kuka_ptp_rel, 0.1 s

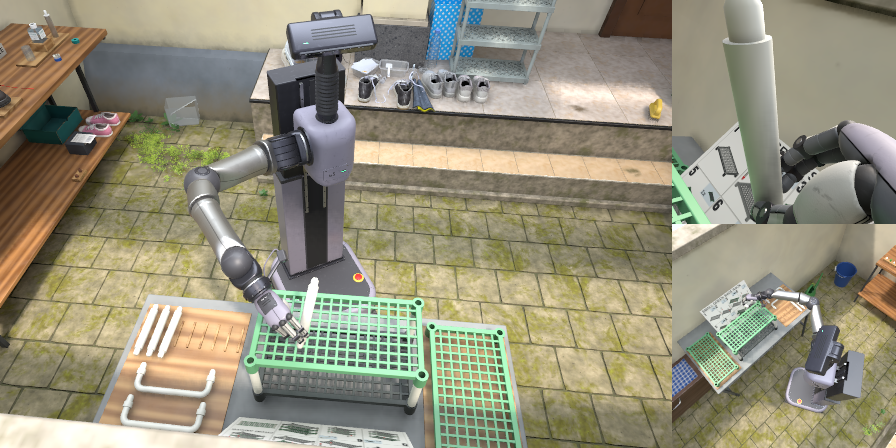R joints 126 68 55 79 -53 -26 -2, 637 -324 315, 43 41 -80, 89 -6 45, 16, tips 12 24 104, 19 54 105, 5 53 104, -9 36 47. Torso joints 689. Base. Camera 1104 -473 1196, -61 29 -74, 42 91 2

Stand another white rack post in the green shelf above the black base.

PTP_REL {A1 0.55, A2 -4.51, A3 -2.75, A4 -1.33, A5 0.13, A6 2.85, A7 7.11}
GRIP(1.4)
SET_thumb({thumb_x 0.4, thumb_y 1.0, thumb_z -0.5})
SET_index({index_x -0.5, index_y -1.3, index_z -1.0})
